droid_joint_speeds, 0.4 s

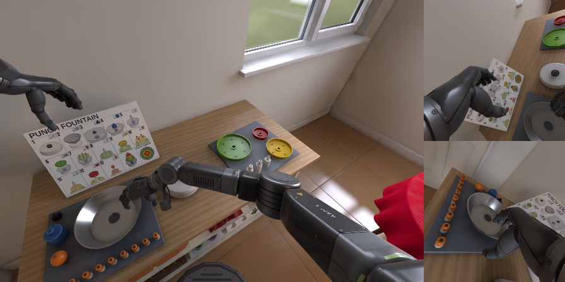R joints 54 -7 -85 67 82 -42 -39, 339 261 849, -3 21 -98, -15 97 21, 75, tips 15 1 124, 21 89 125, 4 93 125, -12 92 121, -28 90 109. L joints 50 67 -15 105 75 -92 13, 450 405 1170, 1 -2 -100, -99 17 -1, 76, tips 15 -1 124, 21 -92 126, 4 -92 125, -12 -93 122, -28 -96 106. Torso joints 366. Base. Head 0 46. Camera 75 4 1459, 69 0 -72, 0 -100 0

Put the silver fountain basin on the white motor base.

[0.04, 0.00, -0.09, -0.03, 0.11, 0.07, -0.03, 0.61, 0.000, 0.035, 0.000, 0.000, -0.040, -0.001, 0.000, -0.039, 0.000, 0.000, -0.039, 0.000, 0.000, -0.034, 0.000, -1.43, 0.16, 0.98, 0.02, 0.48, 0.54, -0.90, 0.58, 0.000, -0.033, 0.000, 0.000, 0.034, 0.000, 0.000, 0.039, 0.000, 0.000, 0.040, 0.000, 0.002, 0.046, 0.008, 0.002, 0.000, 0.000, 0.000, 0.00, 0.00]
